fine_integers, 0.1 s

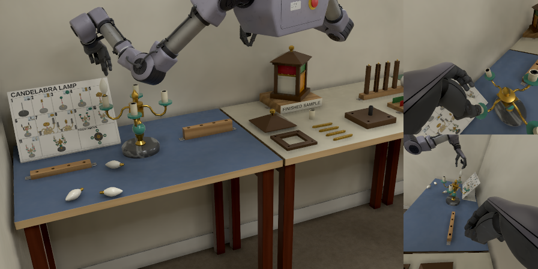R 395 -256 376, -21 25 -94, 66 75 5, 0, tips 15 41 124, 21 52 125, 5 49 125, -12 41 60, -27 39 55. L 565 364 362, -10 -13 -99, -79 62 0, 43, tips 15 -17 125, 23 -76 125, 5 -76 125, -11 -40 66, -27 -38 59. Base. Camera -1017 1212 831, 71 -58 -40, -65 -76 -5
39469,-25582,37588,-9896,-26608,-2339,0,1486,4115,12400,2080,5157,12524,500,4902,12476,-1155,4143,6018,-2733,3858,5499,56504,36382,36220,13114,-26897,1077,4349,1530,-1737,12467,2312,-7615,12546,500,-7557,12500,-1127,-3965,6567,-2710,-3785,5929,0,0,0

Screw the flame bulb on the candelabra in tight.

39471,-25581,37594,-9895,-26602,-2349,0,1581,4506,12292,2077,4934,12450,500,4868,12393,-1148,4141,6027,-2735,3855,5506,58792,37239,35098,13713,-28136,148,4364,1536,-1727,12467,2334,-7547,12543,500,-7521,12502,-1147,-3963,6577,-2711,-3784,5937,2,6,-1
